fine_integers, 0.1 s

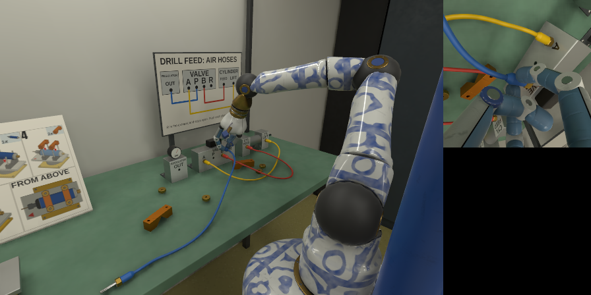R 542 -118 960, 40 1 -91, 91 -1 40, 18, tips 0 28 101, 12 0 142, -11 1 142. Base. Camera -73 411 1277, 72 -59 -36, -64 -77 -1
54224,-11785,95994,20021,19932,4364,1806,0,2818,10121,1168,48,14183,-1120,69,14166,0,0,0

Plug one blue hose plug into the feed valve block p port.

54512,-11807,93572,20018,19930,4387,1471,0,2812,10198,-840,-264,12956,856,-188,12922,-12,-1,-3
